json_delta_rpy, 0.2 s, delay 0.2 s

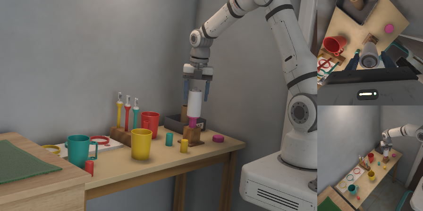R 590 -122 186, 1 0 -100, -80 -60 -1, 66. Base. Camera -602 1440 645, 64 -73 -25, -74 -67 7

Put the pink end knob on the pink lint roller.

{"arm": {"position": {"x": 0.2, "y": 0.0, "z": 3.4}}}
